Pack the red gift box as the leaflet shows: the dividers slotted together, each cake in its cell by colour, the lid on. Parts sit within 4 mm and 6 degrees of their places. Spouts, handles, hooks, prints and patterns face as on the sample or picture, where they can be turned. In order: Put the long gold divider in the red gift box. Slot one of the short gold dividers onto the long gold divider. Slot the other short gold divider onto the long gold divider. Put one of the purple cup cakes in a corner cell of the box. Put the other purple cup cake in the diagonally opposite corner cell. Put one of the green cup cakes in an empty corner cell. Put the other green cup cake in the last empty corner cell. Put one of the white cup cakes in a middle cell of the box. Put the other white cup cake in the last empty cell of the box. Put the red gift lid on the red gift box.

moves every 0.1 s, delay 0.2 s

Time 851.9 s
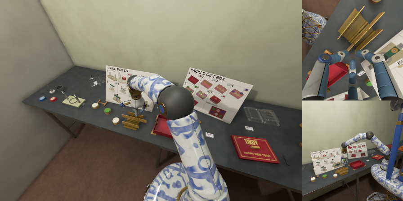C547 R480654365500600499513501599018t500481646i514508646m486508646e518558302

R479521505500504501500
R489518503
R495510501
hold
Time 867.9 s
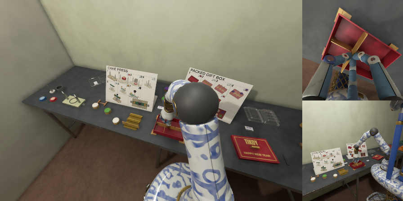C547 R529666353501600502595500469000t500491646i506504645m495503645e527547292

R500502500
R500506500
R500509500
R500510500500501500500
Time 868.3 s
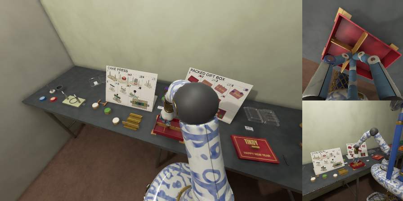C547 R529666353501600502595500469000t500491646i506504645m495503645e527547292

R500508500t500507496i491495494m509495494
Rt500499500i499500500m501500500
Ri501500500m499500500
Rt500499500i501501500m499501500
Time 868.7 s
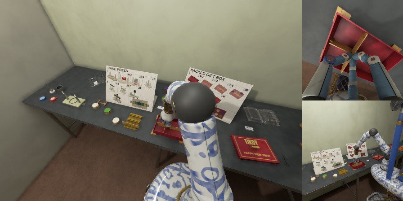C547 R529669353501600502595500468000t500490646i507504645m495504645e526548294

Rt500498500i502501500m498501500
Rt500497500i502501500m498501500
R500501500t500497500i502501500m497501500
Rt500499500
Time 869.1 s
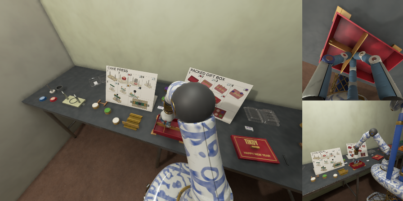C547 R529669352501600502595500468005t500488646i509505645m493505646e526548294

Ri502501500m496502500
Rt500500501i503501501m496502501
R500498500t500494501i507504501m493504501
R500494500t500489500i511506501m489506501
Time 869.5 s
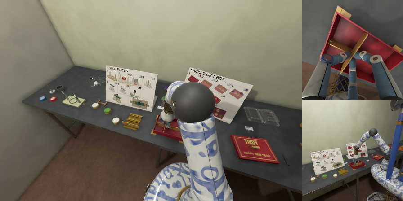C547 R529669352501600502595500468010t500486646i510506645m490506645e526549294

R500490500t500489500
R500488499
R500490499i503502500m497502500
hold
